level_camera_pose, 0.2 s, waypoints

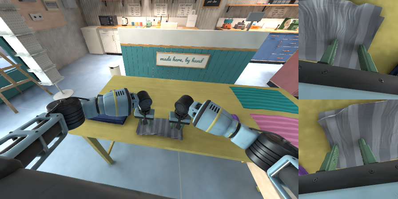R 169 551 337, 0 100 0, -99 0 15, 45. L -26 551 367, 1 100 0, -99 1 15, 45. Base. Head 9 43. Camera 1369, 0 68 73, 100 0 0
R542638334500600500401500515045 L493638342501600500401501515045 B500500500 E500500

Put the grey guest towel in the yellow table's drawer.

L493638342500600500401500516045 E502499
